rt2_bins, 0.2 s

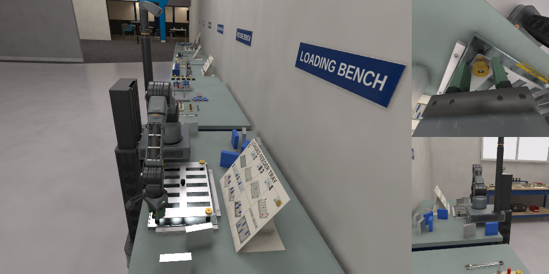R 34 -496 66, 0 0 -100, -68 74 0, 43. Base. Camera 147 -1170 779, 10 88 -47, 100 -8 4

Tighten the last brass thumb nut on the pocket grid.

0 128 128 128 128 128 206 247 128 128 128
